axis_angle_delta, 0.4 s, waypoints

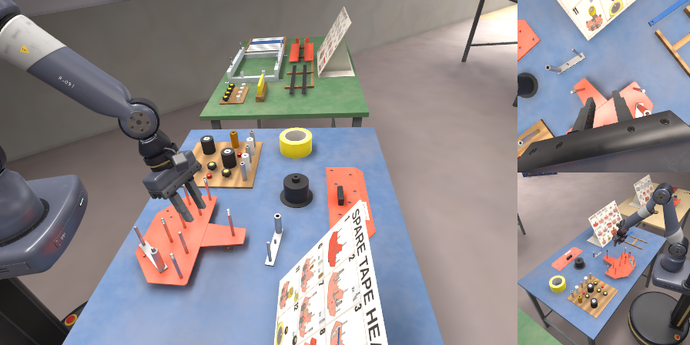R 498 -68 166, 25 -19 -95, -59 -81 0, 34. Base. Camera 625 -569 625, 4 79 -61, 99 -12 -9

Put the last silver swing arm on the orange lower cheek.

position: 13.0 3.4 -1.6; rotation: 0.31 0.56 0.77 19.7
base: 0.0 0.0 0.0
